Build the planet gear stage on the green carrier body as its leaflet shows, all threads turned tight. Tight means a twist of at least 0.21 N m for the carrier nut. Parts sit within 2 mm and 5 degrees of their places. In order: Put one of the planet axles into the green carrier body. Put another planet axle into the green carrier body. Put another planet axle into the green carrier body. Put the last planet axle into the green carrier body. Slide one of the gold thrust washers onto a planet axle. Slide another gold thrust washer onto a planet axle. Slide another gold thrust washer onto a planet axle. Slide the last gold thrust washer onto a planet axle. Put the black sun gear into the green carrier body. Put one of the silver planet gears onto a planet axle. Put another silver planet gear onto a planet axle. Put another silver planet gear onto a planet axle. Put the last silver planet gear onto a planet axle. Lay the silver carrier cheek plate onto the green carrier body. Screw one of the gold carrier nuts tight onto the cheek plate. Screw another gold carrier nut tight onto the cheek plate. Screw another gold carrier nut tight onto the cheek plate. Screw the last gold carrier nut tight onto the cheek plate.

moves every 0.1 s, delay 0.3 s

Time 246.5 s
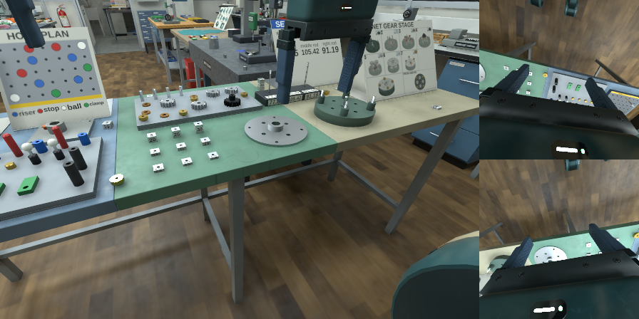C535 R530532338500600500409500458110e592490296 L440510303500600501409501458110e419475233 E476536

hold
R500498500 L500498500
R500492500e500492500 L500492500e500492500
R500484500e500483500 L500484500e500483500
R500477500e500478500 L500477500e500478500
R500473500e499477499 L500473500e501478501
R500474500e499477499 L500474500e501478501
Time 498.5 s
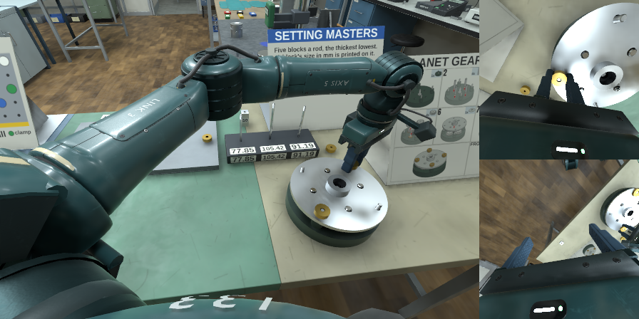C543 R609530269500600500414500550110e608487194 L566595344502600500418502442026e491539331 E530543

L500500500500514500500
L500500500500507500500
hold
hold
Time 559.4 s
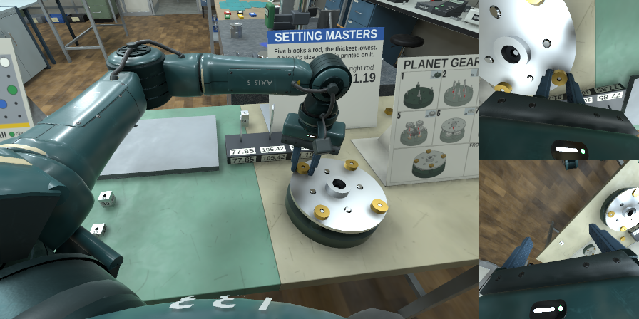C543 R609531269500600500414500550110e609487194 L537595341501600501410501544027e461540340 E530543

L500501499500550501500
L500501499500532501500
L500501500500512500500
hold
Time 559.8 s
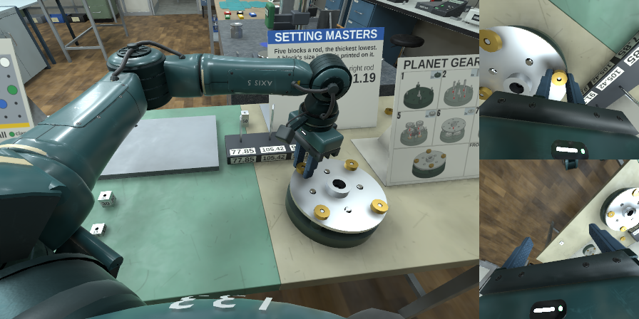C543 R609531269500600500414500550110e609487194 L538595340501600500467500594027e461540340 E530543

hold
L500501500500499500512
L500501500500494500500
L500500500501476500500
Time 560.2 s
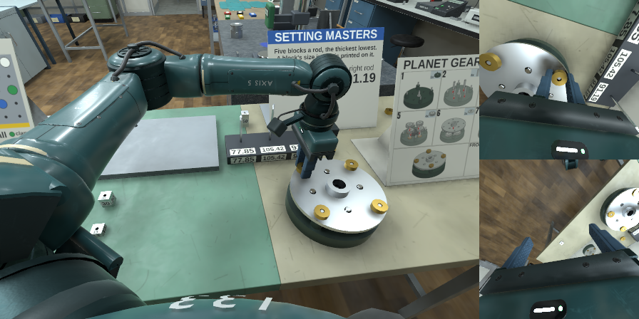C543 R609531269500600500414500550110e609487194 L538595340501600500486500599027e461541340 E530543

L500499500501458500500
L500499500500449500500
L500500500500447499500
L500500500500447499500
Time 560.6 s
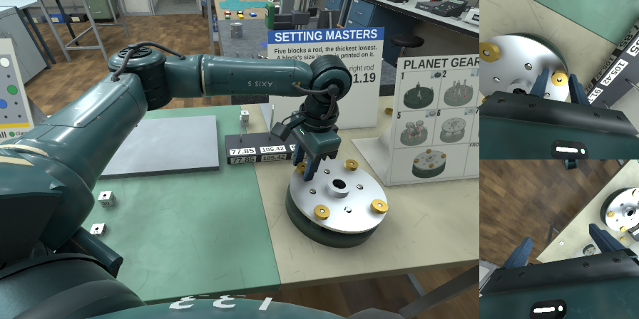C543 R609531269500600500414500550110e609487194 L537595340501600501463500593039e461541340 E530543

L500500500500447499500e500496501
L500500500500447500500
L500500500500447500500
L500500500500447499500
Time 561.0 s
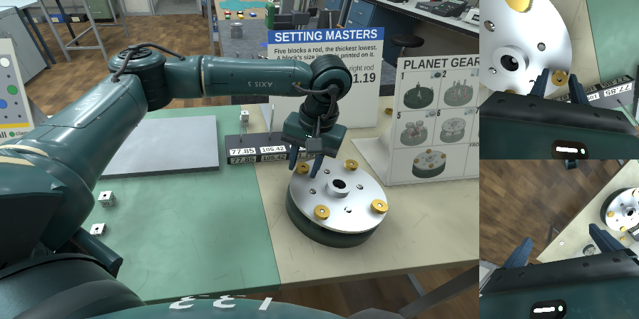C543 R609531269500600500414500550110e609487194 L537595340501600501409501541039e461541340 E530543

L500500500500447499500
L500500500500447499500
L500500500500448500500
L500500500500447500500
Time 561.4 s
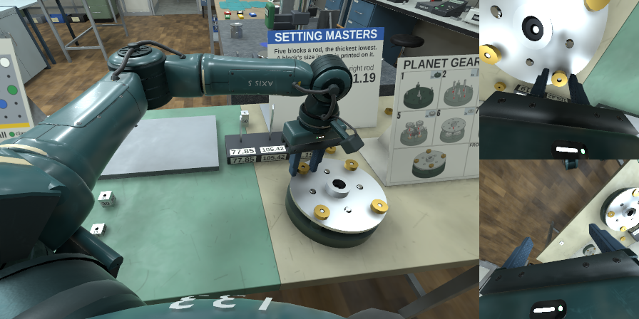C543 R609531269500600500414500550110e609487194 L537595340501600501407501465039e462540340 E530543

L500500500500447499500
L500500500500447499500
L500500500500447500500
L500500500500447500500
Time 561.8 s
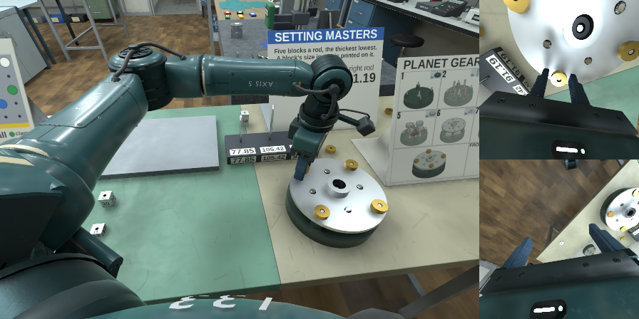C543 R609531269500600500414500550110e609487194 L537595340501600501458501409039e462541340 E530543

L500500500500447499500
L500500500500447499500e499497501
L500500500500447500500
L500500500500447500500
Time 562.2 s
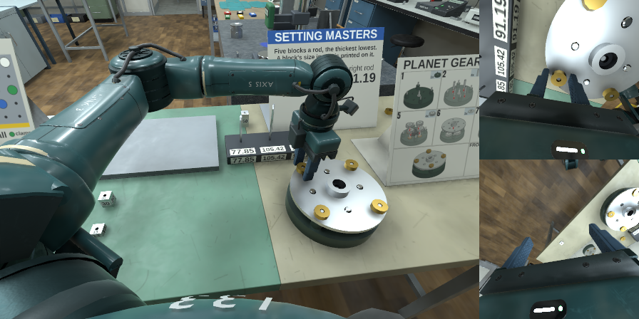C543 R609531269500600500414500550110e608487194 L537595340501600501534500406039e462541340 E530543

L500500500500447500500
L500500500500447500500
L500500500500447500500
L500500500500447499500
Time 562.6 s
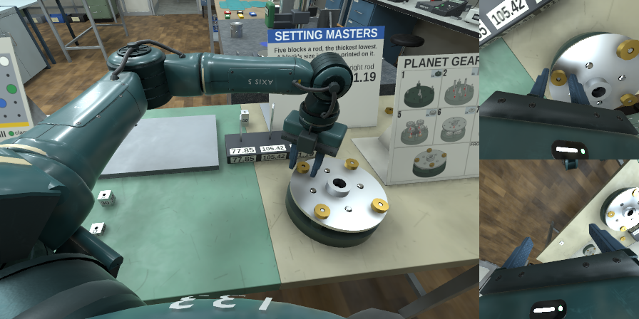C543 R609530269500600500414500550110e608486194 L537595340501600501590499457039e461540340 E530543

L500500500500447499500
L500500500500447500500
L500500500500451500479
L500500500500468500500
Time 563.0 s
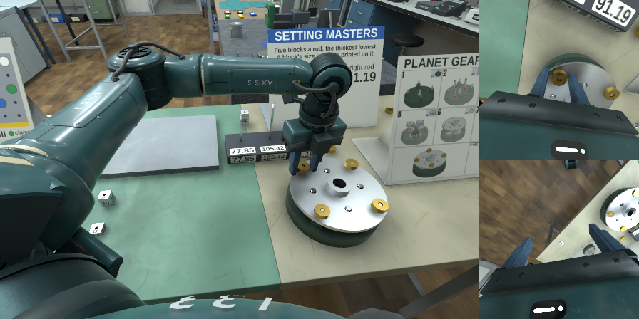C543 R609530269500600500414500550110e608486194 L537595340501600500594499533039e461541340 E530543

L500500500500490500500
L500500500500518500500
L500501500500541500500
L500501500500552501500
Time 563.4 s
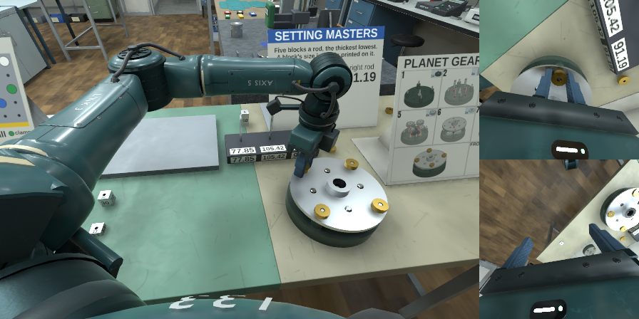C543 R609530269500600500414500550110e608486194 L537595340501600501561499579028e461541340 E530543

L500501500500553501500
L500501500500553501500e500496500
L500501500500553501500
L500501500500554501500
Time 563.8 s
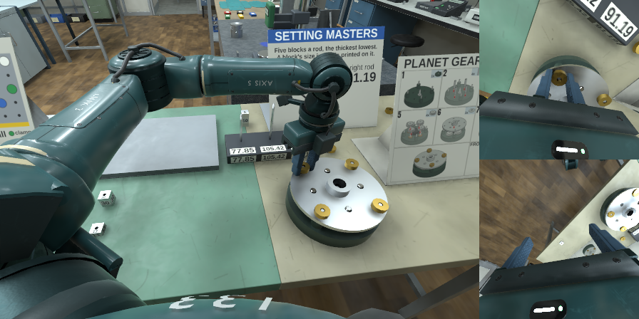C543 R609530269500600500414500550110e608486194 L537595340501600501595499532027e462541340 E530543

L500501500500553501500
L500501500500553501500
L501501500500553500500
L501501500500554500500
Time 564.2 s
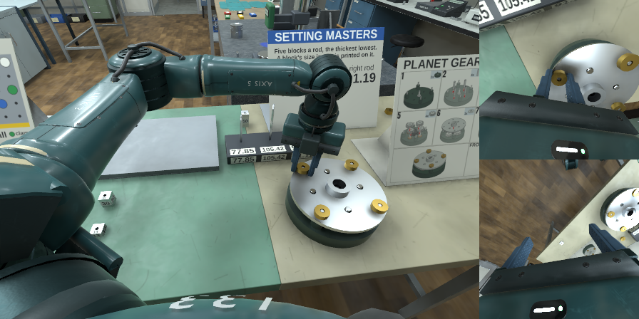C543 R609531269500600500414500550110e609487194 L537595340501600500590499456027e461541340 E530543

L501501500500554500500
L501501500500553501500
L501501500500553500500
L501501500500553500500
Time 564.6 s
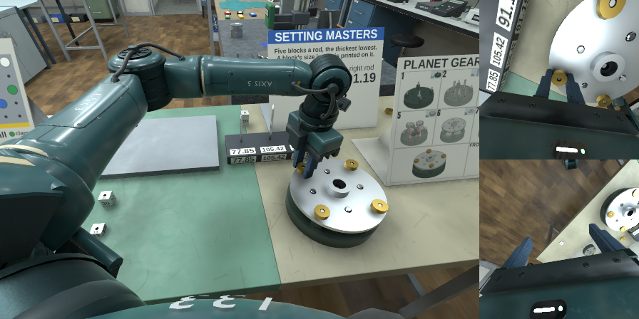C543 R609531269500600500414500550110e609487194 L537595340501600500533500405027e461541340 E530543

L501501500500553500500
L501501500500554500500
L501501499500554500500
L501501499500553500500e500495501
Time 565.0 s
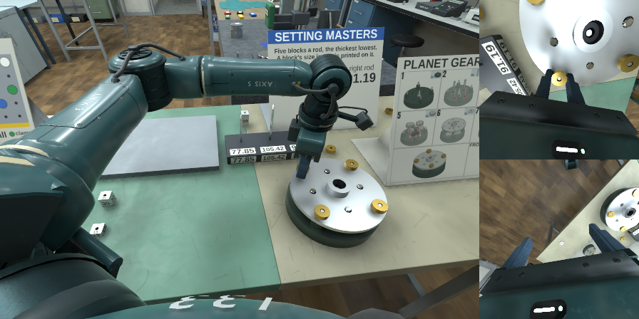C543 R609531269500600500414500550110e609487194 L537595340501600500457501410027e462541340 E530543

L501501499500553500500
L501501499500553501500
L500501499500553501500
L500501499500554501500
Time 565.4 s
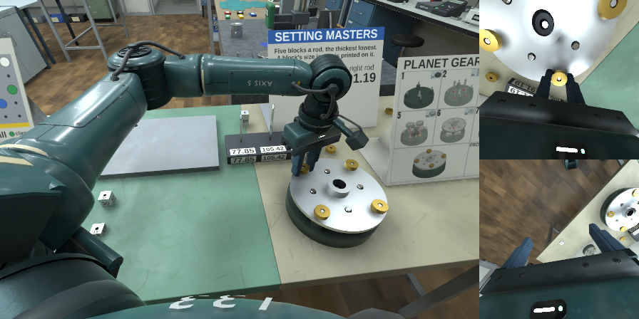C543 R609531269500600500414500550110e609487194 L537595340501600501406501467027e461540340 E530543

L500501499500554501500
L500501499500553501500
L500501499500553501500
L500501499500554501500
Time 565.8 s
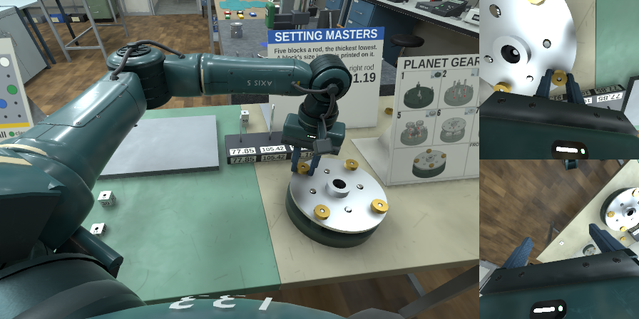C543 R609531269500600500414500550110e609487194 L537595340501600501410501543027e461540340 E530543

L500501499500550501500
L500501500500532501500
hold
hold
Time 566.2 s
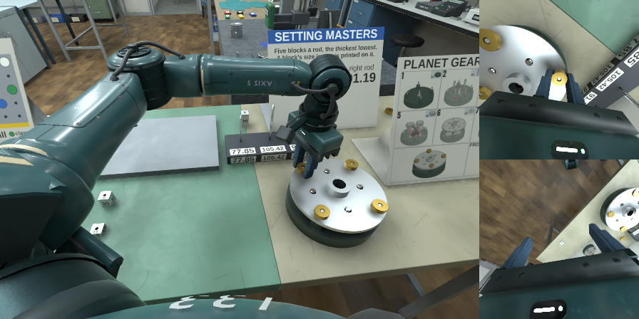C543 R609531269500600500414500550110e609487194 L537595340501600500466500594027e461541340 E530543

hold
L500501500501499500511
L500501500501494500500
L500501500500475500500
L500499500500455500500
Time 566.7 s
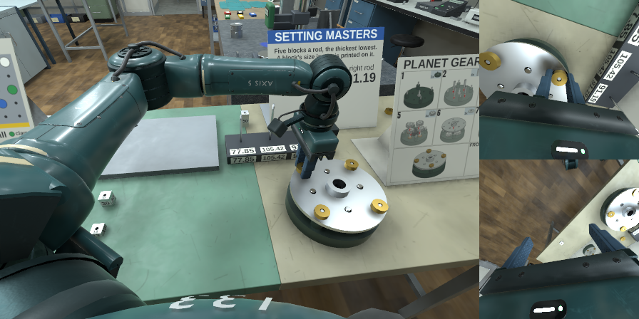C543 R609531269500600500414500550110e609487194 L537595340501600500484500599027e462541340 E530543

L500499500500445500500
L500500500500443499500
L500500500500443499500e499497501
L500500500500443499500
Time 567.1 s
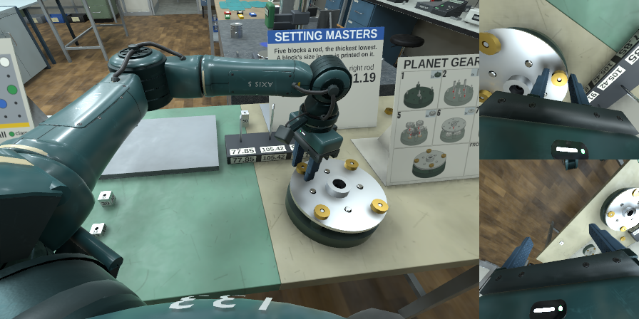C543 R609531269500600500414500550110e609487194 L537596340501600501452500588038e462541340 E530543

L500500500500443500500
L500500500500443500500
L500500500500443500500
L500500500500443499500
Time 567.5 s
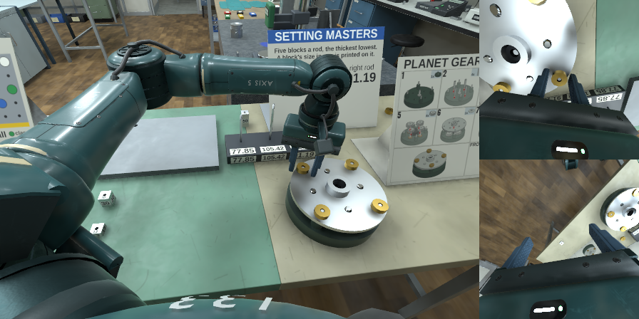C543 R609531269500600500414500550110e608486194 L538595340501600501403501523038e461540340 E530543

L500500500500443499500
L500500500500444500500
L500500500500444500500
L500500500500443499500
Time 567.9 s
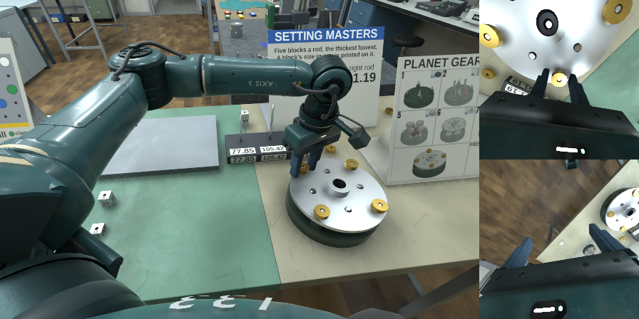C543 R609531269500600500414500550110e608486194 L537595340501600500418501443038e462541340 E530543

L500500500500443499500
L500500500500443500500e501498500
L500500500500443500500
L500500500500444500500
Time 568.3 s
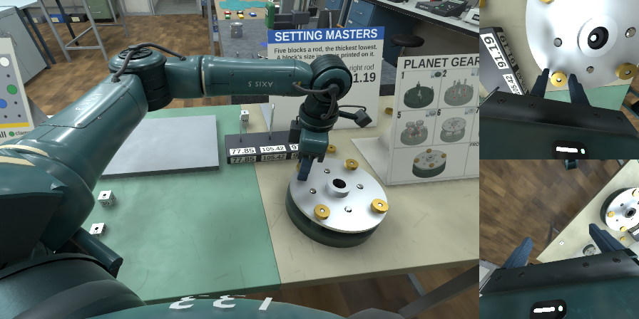C543 R609531269500600500414500550110e608486194 L537595340501600500487501401038e461541340 E530543

L500500500500443500500
L500500500500443500500
L500500500500443499500
L500500500500443499500
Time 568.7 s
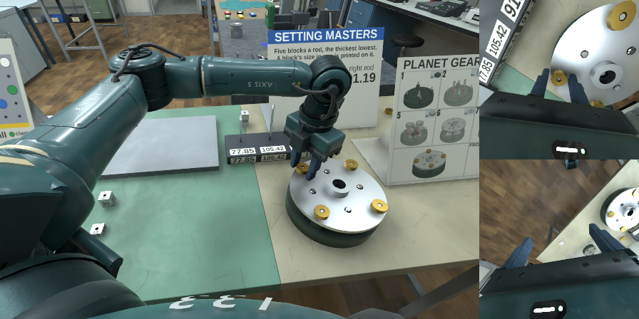C543 R609531269500600500414500550110e609487194 L537596340501600500565500424038e461541340 E530543

L500500500500443500500
L500500500500443500500e502498500
L500500500500443500500
L500500500500444500500
